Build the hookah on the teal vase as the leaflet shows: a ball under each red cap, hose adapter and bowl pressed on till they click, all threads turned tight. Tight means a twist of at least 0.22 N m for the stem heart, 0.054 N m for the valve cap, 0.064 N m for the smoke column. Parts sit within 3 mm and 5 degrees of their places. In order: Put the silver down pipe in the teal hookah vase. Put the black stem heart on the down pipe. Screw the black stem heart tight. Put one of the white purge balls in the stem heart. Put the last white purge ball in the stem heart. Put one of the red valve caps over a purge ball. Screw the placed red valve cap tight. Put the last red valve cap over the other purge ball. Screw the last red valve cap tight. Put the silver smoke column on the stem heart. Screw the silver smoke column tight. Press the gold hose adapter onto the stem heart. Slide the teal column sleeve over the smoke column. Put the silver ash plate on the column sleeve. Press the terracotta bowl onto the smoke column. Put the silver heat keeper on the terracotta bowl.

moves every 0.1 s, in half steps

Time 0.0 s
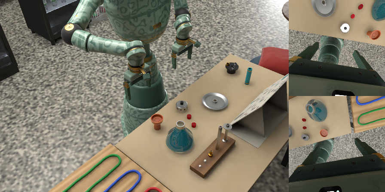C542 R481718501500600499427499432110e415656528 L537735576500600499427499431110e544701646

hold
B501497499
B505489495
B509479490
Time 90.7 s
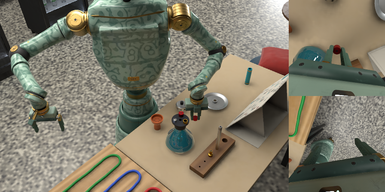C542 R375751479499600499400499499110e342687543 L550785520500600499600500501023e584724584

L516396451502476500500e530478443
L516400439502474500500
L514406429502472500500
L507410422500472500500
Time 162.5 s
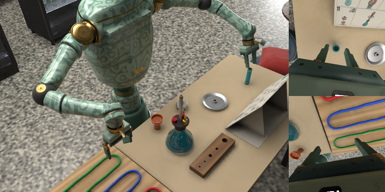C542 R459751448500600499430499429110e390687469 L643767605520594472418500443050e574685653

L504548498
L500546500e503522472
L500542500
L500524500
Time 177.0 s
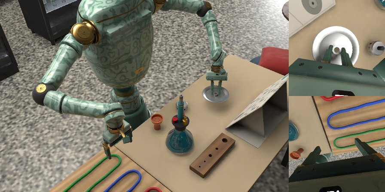C542 R459751448500600499430499429110e390687469 L584780562496588454400500509027e573694648

L476388449
L472394439498500500500
L470400433
L466404427e518474455
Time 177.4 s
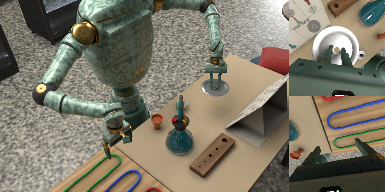C542 R459751448500600499430499429110e390687469 L578757549496588453400500509027e576687646

L463408423
L463412421
L461416419
L459418415
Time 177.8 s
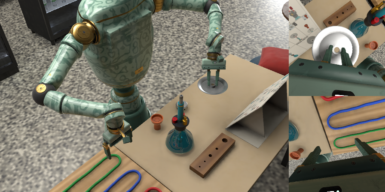C542 R459751448500600499430499429110e390687469 L570739532496588453400500509027e580682632

L459422413
L459422411
L459424409
L457428407
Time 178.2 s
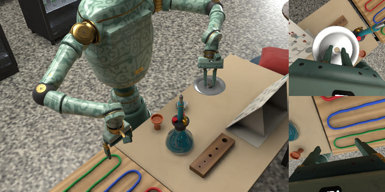C542 R459751448500600499430499429110e390687469 L561723513495588453400500509027e580676613

L457434407
L457436407
L457442409
L463458425
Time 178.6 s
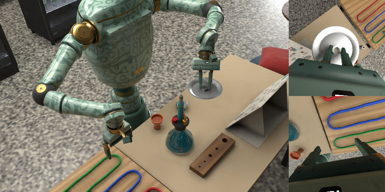C542 R459751448500600499430499429110e390687469 L552710493495588454400499510027e574669591

L474478447
L487492474
L498496494
hold
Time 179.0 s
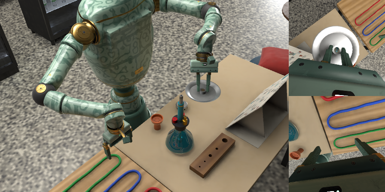C542 R459751448500600499430499429110e390687469 L550709488495588453400500509027e571667584

hold
L480502503
L458504505
L446504506500500498500
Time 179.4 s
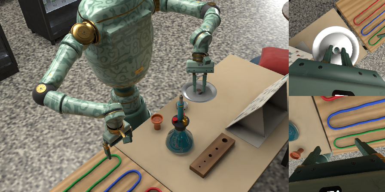C542 R459752448500600499430499429110e390687469 L544710489495588453400500509027e570667584

L446502506e492486486
L446502508
L448504508
L452504506
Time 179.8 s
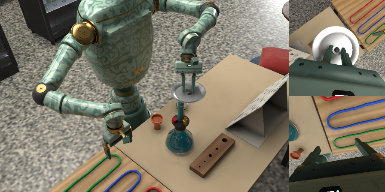C542 R459751448500600499430499429110e390687469 L533711490496588453400500509027e568665581

L460502505
L470500505
L482500503
L492506502
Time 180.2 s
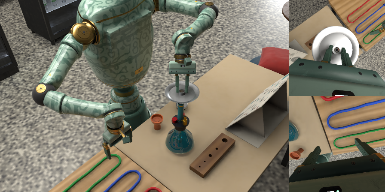C542 R459751448500600499430499429110e390687469 L527711491496588453400500509027e567665579

L496512502
L498514502
L500514500
L500514500
